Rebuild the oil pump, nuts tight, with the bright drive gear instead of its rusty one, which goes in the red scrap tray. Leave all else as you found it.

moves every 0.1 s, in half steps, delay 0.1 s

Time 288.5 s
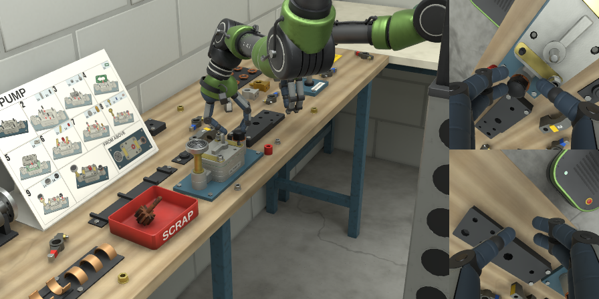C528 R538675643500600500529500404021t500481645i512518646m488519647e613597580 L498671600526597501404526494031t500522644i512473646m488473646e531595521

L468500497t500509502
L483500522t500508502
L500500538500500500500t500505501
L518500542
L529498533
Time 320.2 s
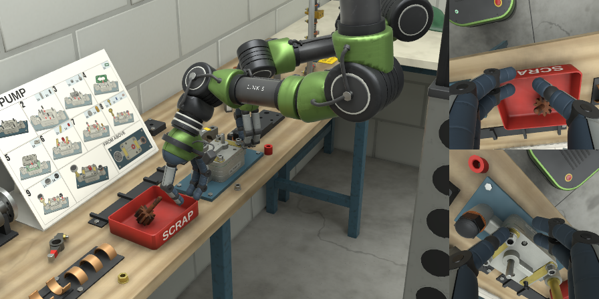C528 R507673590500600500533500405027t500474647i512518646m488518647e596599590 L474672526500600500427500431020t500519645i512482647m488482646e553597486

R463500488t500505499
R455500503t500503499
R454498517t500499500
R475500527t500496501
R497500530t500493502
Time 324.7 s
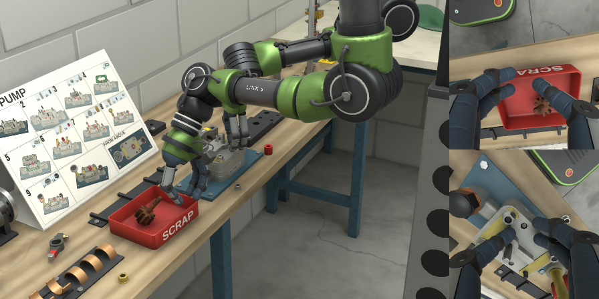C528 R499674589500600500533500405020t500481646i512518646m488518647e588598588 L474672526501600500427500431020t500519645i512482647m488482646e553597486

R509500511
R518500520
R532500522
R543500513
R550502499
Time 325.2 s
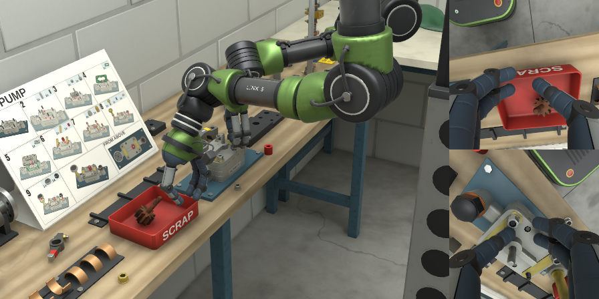C528 R501674590500600500533500406021t500480646i512518646m488518647e590598589 L474672526501600500427501431020t500519645i512482647m488482646e553597486

R550502485t500504499
R533502473t500507498
R509500469t500508498
R481500476
R463500488t500501500
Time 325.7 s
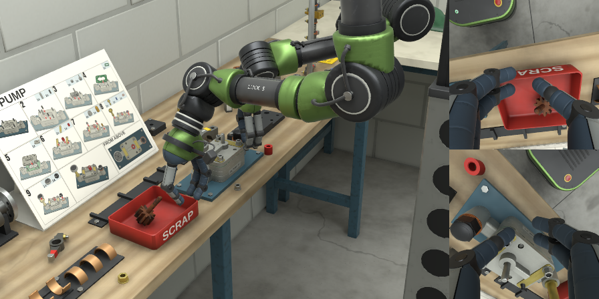C528 R508674589500600500533500406020t500481645i512518646m488518647e596599590 L474672526500600500427500431020t500519645i512482647m488482646e553597486

R457500505t500499500
R460500518t500497501
R477500526t500494502
R497500530t500491503
R524500523t500490502
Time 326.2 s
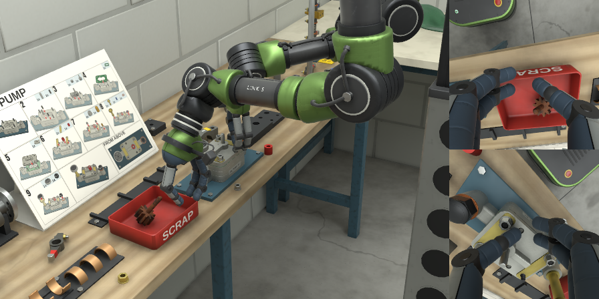C528 R500674589500600500533500406015t500486644i512518646m488518647e589598589 L474672525501600500427501431020t500519645i512482647m488482646e553597486

R543502515t500491502
R552502500t500493502
R552504488
R533504475t500502500
R509500471t500505499
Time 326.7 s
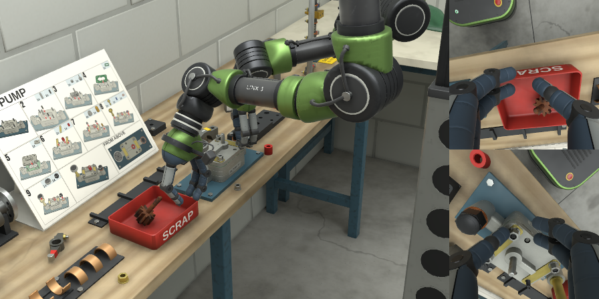C528 R507674590500600500533500406028t500473647i512518646m488518647e596599590 L474672526500600500427500431020t500519645i512482647m488482646e553597486

R482498478t500505499
R463498488t500505499
R453498503t500503499
R452498517
R473500527t500496501
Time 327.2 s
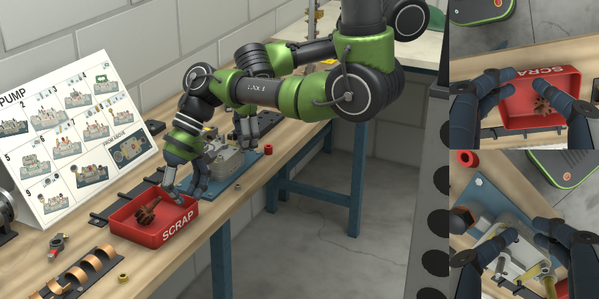C528 R503674587500600500533500405016t500486644i512518646m488518647e590598589 L474672526500600500427500431020t500519645i512482647m488482646e553597486

R495502530t500493503
R524502523t500494502
R543502513t500494502
R551500497
R550504485
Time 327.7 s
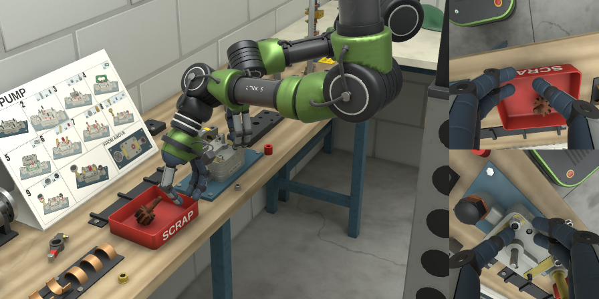C528 R503673591500600500533500406025t500476646i512518646m488518647e593599590 L474672526501600500427501431020t500519645i512482647m488482646e553597486

R531502475t500504500
R507500471t500506499
R480498478t500505499
R463500488
R454500501
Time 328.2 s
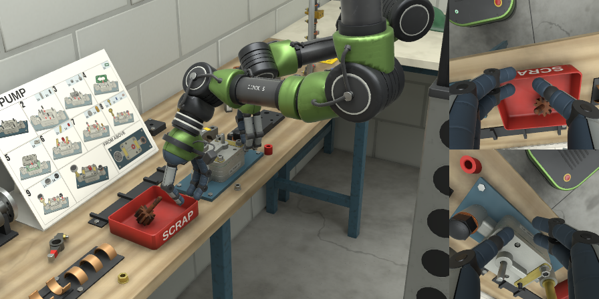C528 R507674587500600500533500405019t500482646i512518646m488518647e593599589 L474672526500600500427500431020t500519645i512482647m488482646e553597486

R451498509
R468500513t500496501
R483498512t500493501
Rt500497500
Rt500499500
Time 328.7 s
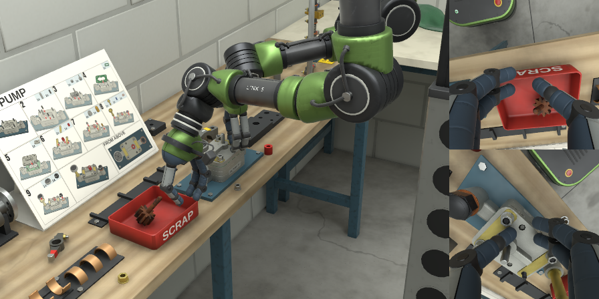C528 R500674588500600500533500405020t500481645i512518646m488518647e588598588 L474672526501600500427501431020t500519645i512482647m488482646e553597486

hold
Rt500501500
hold
R504490504500506500500
R507482511500512500500
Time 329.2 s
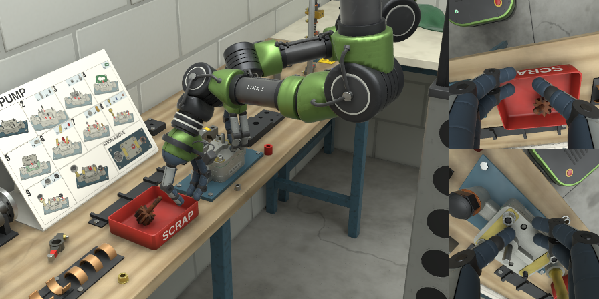C528 R499674589500600500532500405020t500481645i512518646m488518647e588598588 L474672526501600500427500431020t500519645i512482647m488482646e553597486

R512482519500520500500
R515490526500526500500
R517502528500528500500
R515510526500526500500
R512516519500518500500
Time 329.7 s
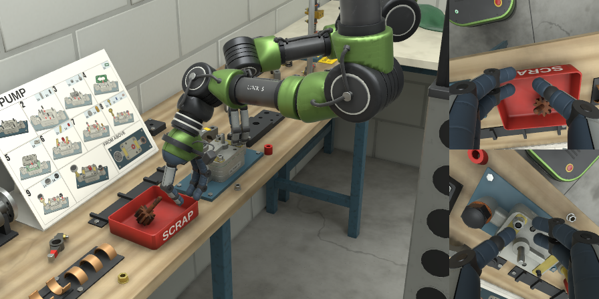C528 R501672592500600500519500402020t500481645i512518646m488518647e588598589 L474672526500600500427500431020t500519645i512482647m488482646e553597486

R507518511
hold
hold
hold
hold
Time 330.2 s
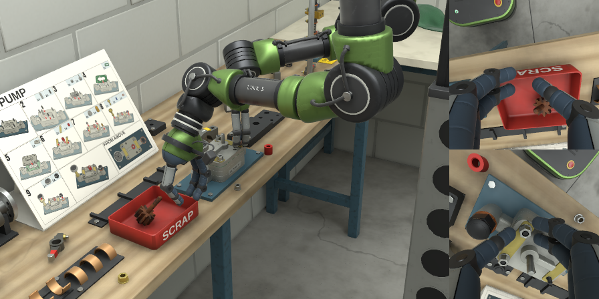C528 R502675594500600500513500401020t500481645i512518646m488518647e588598589 L474672526500600500427500431020t500519645i512482647m488482646e553597486

Rt500509500i500492501m500491500
Rt500511500i500491500
R502500500i500491499m500490499
Rt500507499i500492498m500493498
R502500498t500510497m500492498
Rt500513496m500489497
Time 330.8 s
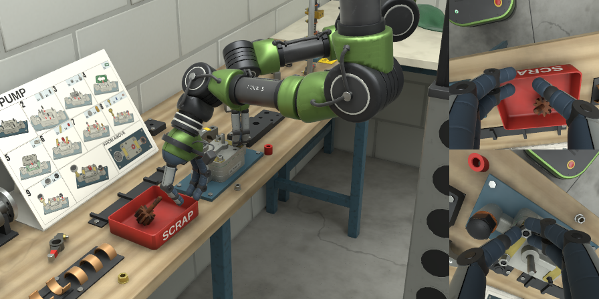C528 R502675595500600500513500401003t500489646i512508646m488510647e588598589 L474672526501600500427500431020t500519645i512482647m488482646e553597486

Rt500516494i500497500m500488496
Rt500518492i500496500m500487495
Rt500520489i500495499m500485493
Ri500494498
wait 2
R502500496500522500500t500503498i500498498
R502500496500544500500t500505498i500497497
R502500496500562500500t500507497
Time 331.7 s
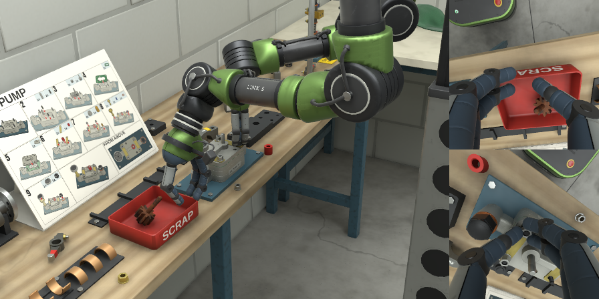C528 R502675595500600500509500400002t500489646i512507646m488509647e587598589 L474672526500600500427500431020t500519645i512482647m488482646e553597486

R504500498500564500500t500511495i500498497m500489495
R504500500500550500500t500515493i500498498m500491496
Rt500519492i500499500m500492497
hold
hold
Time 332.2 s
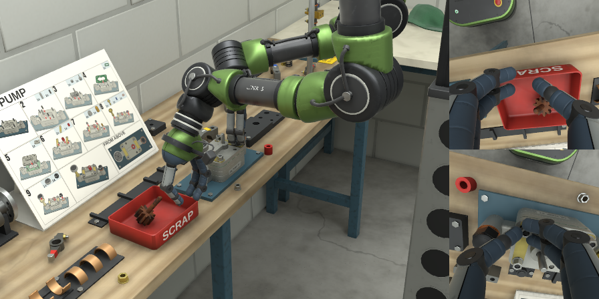C528 R502675595500600500475500403001t500490646i512507645m488510647e581597588 L474672526501600500427500431020t500519645i512482647m488482646e553597486

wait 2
R502500496t500501499i500499500m500495498
Rt500500499i500499500m500499500
Rt500499500i500502500m500502500
R502496498t500499500i500504500m500504500
R500486496t500498500i500505500m500505500
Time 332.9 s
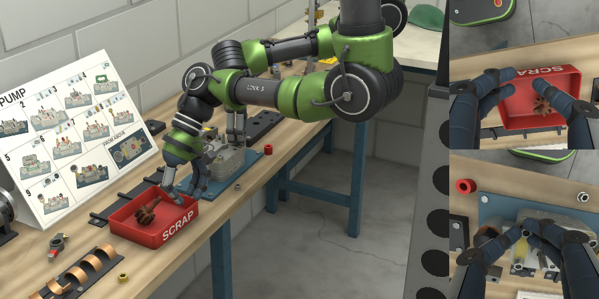C528 R502675594500600500474500403004t500488646i512508645m488510647e581597588 L474672526501600500427500431020t500519645i512482647m488482646e553597486

R497474494t500492499i500509500m500509500
R490470485t500492499i500507501m500506500
R482472480
R484480480t500498500i500503501
hold
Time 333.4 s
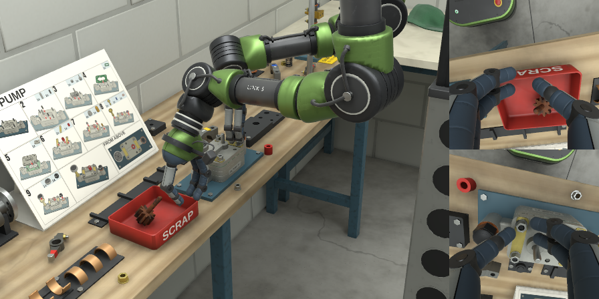C528 R501670592500600500475500403021t500480645i512516646m488518647e580597588 L474672526500600500427500431020t500519645i512482647m488482646e553597486

Rt500501500m500500499
hold
hold
R504494504500496500500
R505490507500492500500
R511498511500488500500
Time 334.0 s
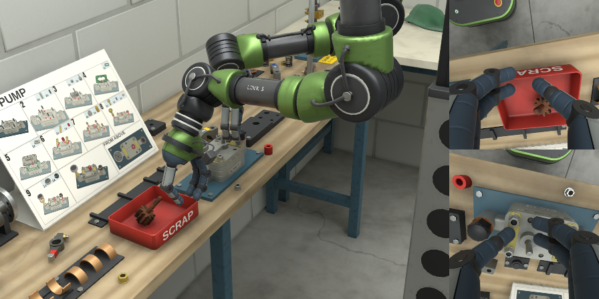C528 R500669591500600500476500403021t500480645i512517646m488518646e580597588 L474672526500600500427500431020t500519645i512482647m488482646e553597486

R515510514500484500500
R516522516500482500500
R514528516500482500500
R511528511
R508526505
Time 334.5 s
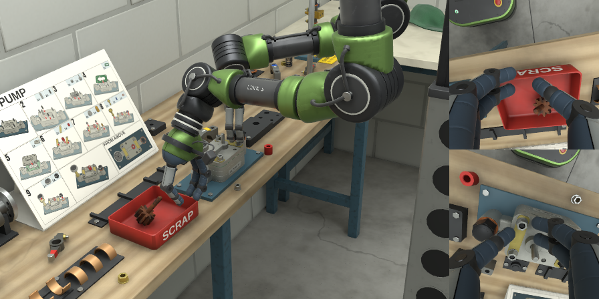C528 R502672594500600500486500401021t500480645i512517646m488518646e583598588 L474672526500600500427500431020t500519645i512482647m488482646e553597486

R504518502
hold
hold
hold
hold
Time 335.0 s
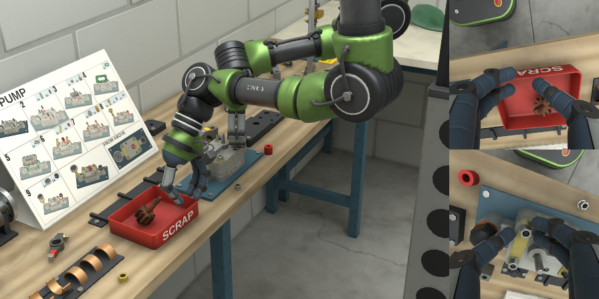C528 R502675595500600500488500401021t500480645i512517646m488518646e583597588 L474672526501600500427500431020t500519645i512482647m488482646e553597486

Rt500512499i500491500m500491500
hold
Ri500491500m500491500
Rt500505500i500492499m500493499
Rt500508499i500488497m500491498
Rt500511498i500486495m500488497
Rt500515495i500485493m500487495
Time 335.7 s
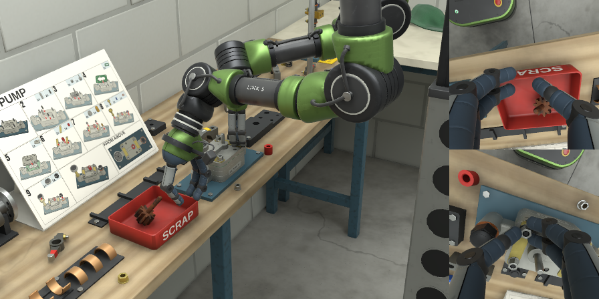C528 R502675594500600500488500401005t500489647i512511648m488511647e583597588 L474672526500600500427500431020t500519645i512482647m488482646e553597486

Rt500518493i500484493m500485493
Rt500518490m500485493
Rt500516491i500490495
hold
Rt500500498
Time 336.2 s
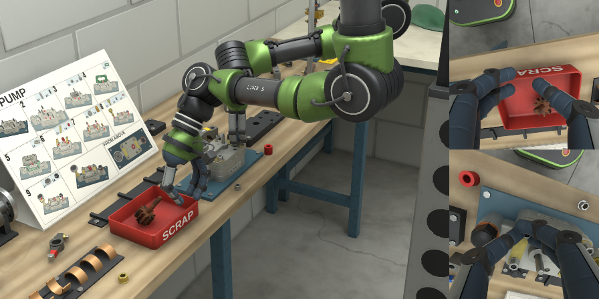C528 R503675595500600500487500401000t500494645i512496641m488510647e583598589 L474672526500600500427500431020t500519645i512482647m488482646e553597486

Rt500497500m500487494
Rt500496500
hold
Rt500499501
R502498500500510502500t500502500m500493497
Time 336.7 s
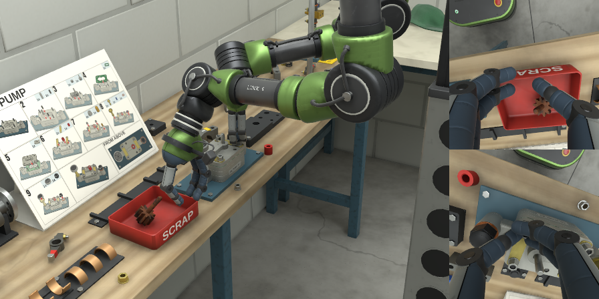C528 R502675594500600500488500401000t500490645i512494640m488507646e583598588 L474672526501600500427500431020t500519645i512482647m488482646e553597486

R502498500500526502500t500505500
R502498500500544500500t500508499
R502498500500556500500t500511499
R502498498500550500500t500513497
R502500498500534500500t500515495
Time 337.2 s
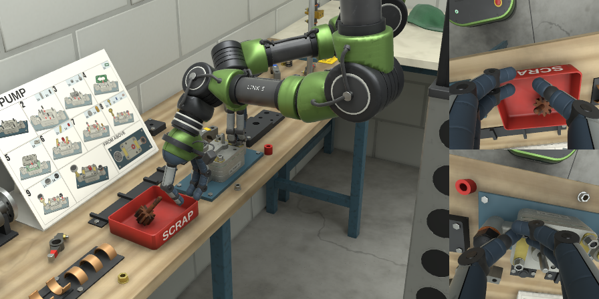C528 R502675595500600500466500406000t500491647i512495641m488510647e579597588 L474672526500600500427500431020t500519645i512482647m488482646e553597486

Rt500514492
Rt500510493m500493497
Rt500505495
Rt500503495
hold
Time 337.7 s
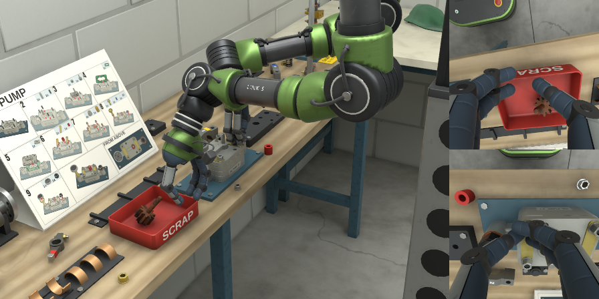C528 R502675595499600500456499410000t500492645i512494640m488508647e578597588 L474672526500600500427500431020t500519645i512482647m488482646e553597486

Rt500503498m500497499
R504498496t500501501i500501500m500501500
Rt500500501i500503500m500503500
Rt500498501i500505501m500504501
R502492496t500497500i500506501m500505500
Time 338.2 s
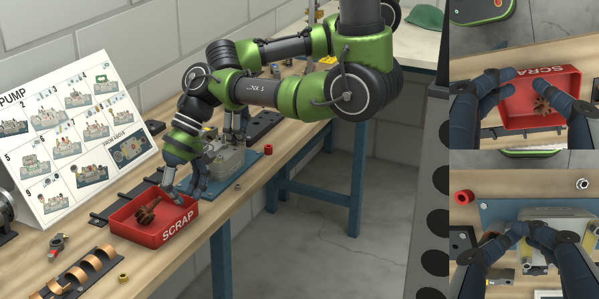C528 R502675595499600500456500410000t500490645i512495639m488510647e578597588 L474672526501600500427500431020t500519645i512482647m488482646e553597486

R501480494t500492500i500513503m500508500
R493472489500500500500t500491500i500518505m500510499
R482470484t500493500i500517505m500506500
R478476483t500497500i500512504
R483484488i500507503
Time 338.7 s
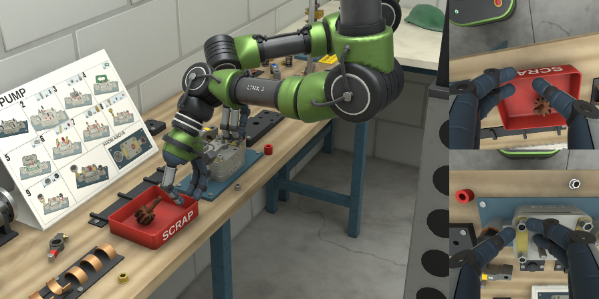C528 R501671593500600500456500410018t500480645i512513644m488519646e578596588 L474672526500600500427500431020t500519645i512482647m488482646e553597486

Rt500501500m500499500
hold
hold
Ri500501500
hold
R504490504500498500500t500492500i500509500m500508500 L509502511
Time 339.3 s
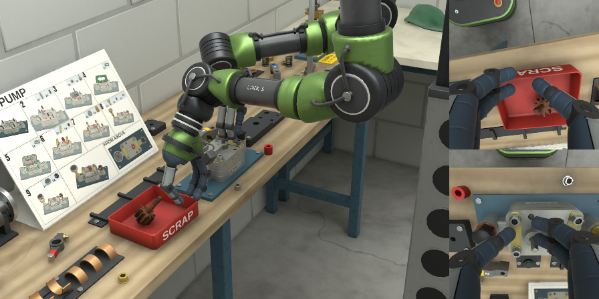C528 R499670592500600500456500410020t500481645i512518646m488518647e575596587 L474672526500600500427500431020t500519645i512482647m488482646e553597486

R511474511500492500500 L519506528
R527464527500482500500i500507500 L536512556
R551468552500466500500 L552518580
R571486572500452500500 L564524599
R583504586500442500500 L570528610
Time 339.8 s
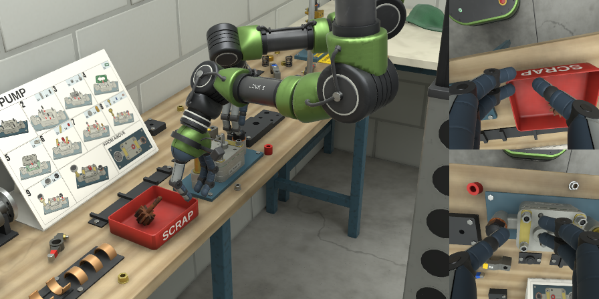C528 R505665598500600499470499405036t500473645i512526647m488526647e585598589 L480675536500600500427500431020t500519645i512482647m488482646e549598486

R589520592502438500500 L572530614
R588530594502438500500 L572532614
R585536590502438500500 L570534612
R581540585502442500500 L568536610
R571538572502448502500 L562538595
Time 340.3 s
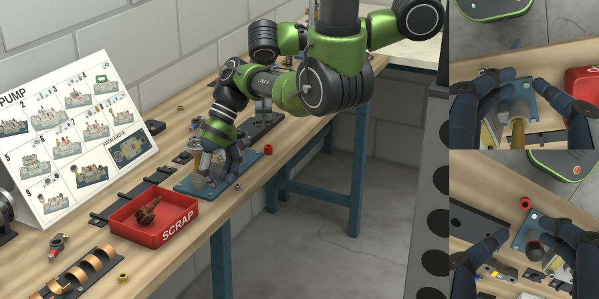C528 R521671616500600499510499401036t500473645i512526647m488526647e607598589 L494681558500600500427500431020t500519645i512482647m488482646e541599496

R558532557502460502500 L548536576
R540522539502472502500 L533530548
R524512521 L517518526
hold
L504502502
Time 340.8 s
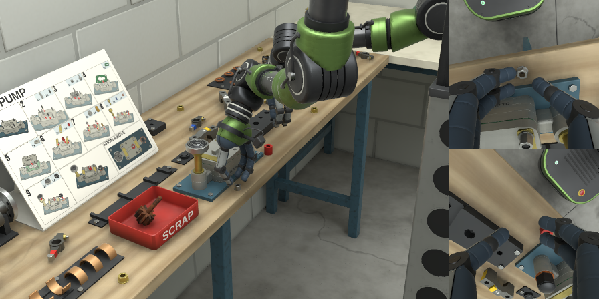C528 R528675624500600500529500404036t500473645i512526647m488526647e614597586 L500687568500600500427500431020t500519645i512482647m488482646e538598505

hold
hold
L503506494500508500500
L505514490500514500500
L505522489500514500500
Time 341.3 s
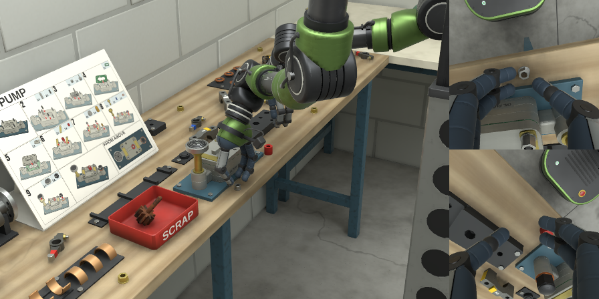C528 R528675624500600500529500404036t500473645i512526647m488526647e615597586 L500688568500600500425500433020t500519645i512482647m488482646e538598505

L505524492
L502518496
hold
hold
hold
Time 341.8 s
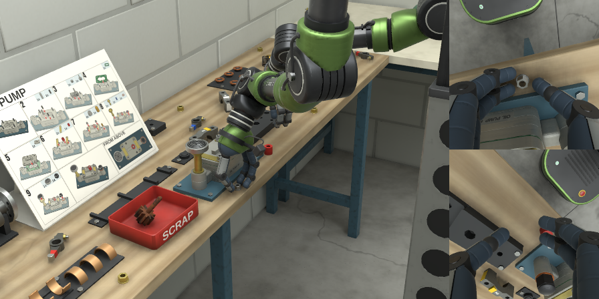C528 R528675624500600500529500404036t500473645i512526647m488526647e615597586 L501691567500600500423500436020t500519645i512482647m488482646e538598505

L500500498
hold
Lt500496500i500504500m500504500
Lt500495500i500505500
Lm500504500
Lt500495500i500505500m500505500
Lt500495500i500505500
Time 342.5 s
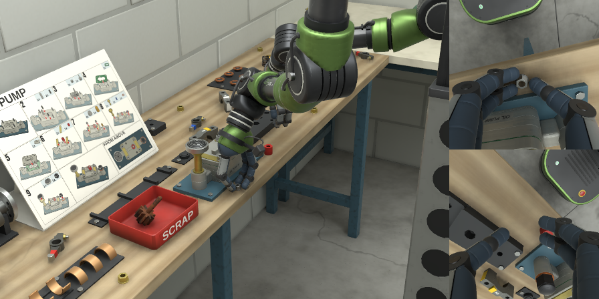C528 R528675624500600500529500404036t500473645i512526647m488526647e615597586 L500691567500600500423500436010t500514645i512487647m488486646e538598505

Lt500495500i500505500m500504500
Lt500495500i500505500m500505500
Lt500500499i500501500m500505500
L502500498t500497499i500502499m500502499
Lt500494497i500504498m500503498
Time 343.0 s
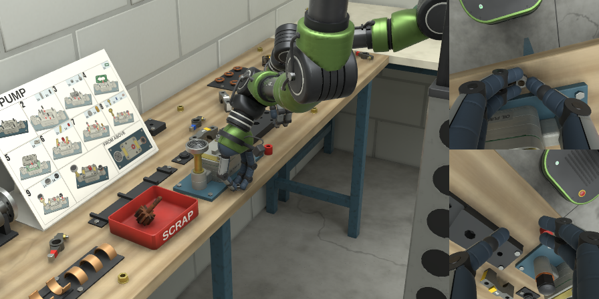C528 R528675624500600500529500404036t500473645i512526647m488526647e615597586 L500691567500600500423500436004t500511646i512490647m488490647e538598505

Lt500490496i500506497m500504497
L502496498t500491496
L502492498i500507498m500506498
L502486498i500507497
L500480498
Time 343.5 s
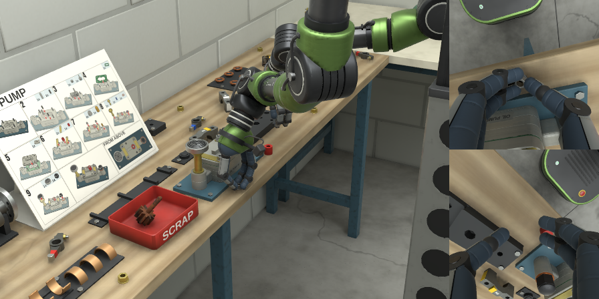C528 R528675624500600500529500404036t500473645i512526647m488526647e615597586 L501690567500600500423500436001t500508644i512491647m488490646e538598504

L500472500t500494498m500507497
L500470500
L502476498
L502486498
hold
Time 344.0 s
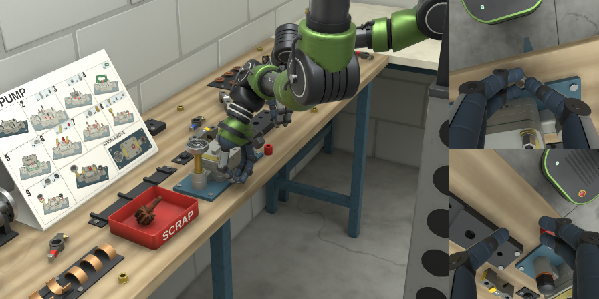C528 R528675624500600500529500404036t500473645i512526647m488526647e615597586 L501686567500600500423500436001t500509645i512491646m488490646e539598502

hold
hold
L500474500
L496448502500502500500
L489412505500504500500
L481390510500506500500
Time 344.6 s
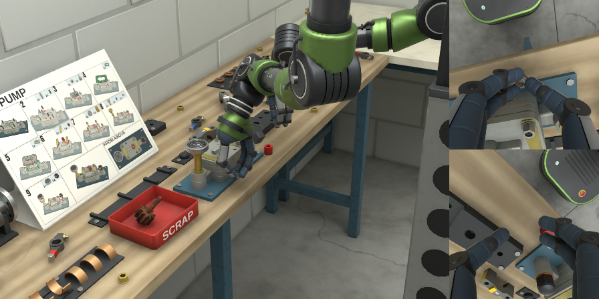C528 R528675624500600500529500404036t500473645i512526647m488526647e615597586 L500680568501600500422500437001t500509645i512491646m488490646e539599501

L468378521502510500500
L453378529502514498500
L433390541502518496500
L418414551502522496500
L411464557502524496500
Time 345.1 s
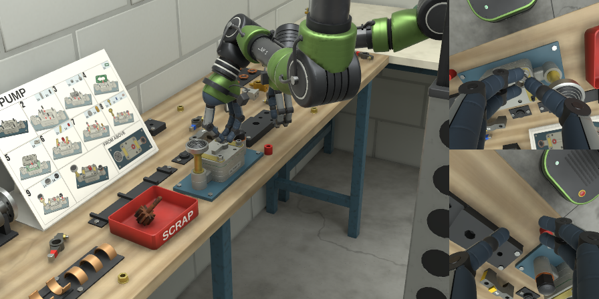C528 R529675624500600500529500404036t500473645i512526647m488526647e615597586 L490658574502600501417503445001t500509645i512491646m488490646e537598504

L414518553502524496500
L435562541502520498500
L457582525
L481578512
L494560503
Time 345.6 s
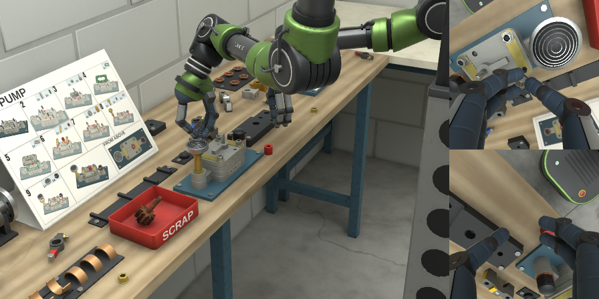C528 R528675624500600500529500404036t500473645i512526647m488526647e615597586 L478667582504600502411505455001t500509645i512491646m488490646e531596514

L500536500
hold
hold
hold
hold
